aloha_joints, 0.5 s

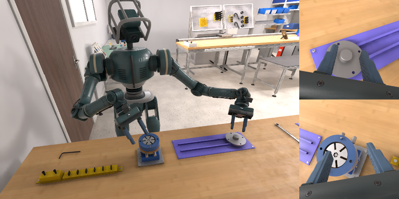R joints 51 17 -47 104 -139 83 27, 536 0 144, 50 42 -75, 55 -83 -9, 64. L joints 8 46 27 77 -94 79 -62, 489 512 77, 68 -47 -56, -58 -82 -1, 42. Torso joints 403. Base. Camera 1036 -2 604, -87 10 -48, 13 99 -4
[0.147, 0.804, 0.463, 1.342, -1.645, 1.379, -1.081, 0.38, 0.894, 0.303, -0.812, 1.813, -2.427, 1.456, 0.464, 0.58, 0.403, 0.000, 0.000, 0.000]

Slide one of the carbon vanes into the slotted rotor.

[0.147, 0.804, 0.463, 1.342, -1.645, 1.379, -1.082, 0.38, 0.971, 0.316, -0.746, 1.614, -2.290, 1.683, 0.517, 0.13, 0.403, 0.000, 0.000, 0.000]
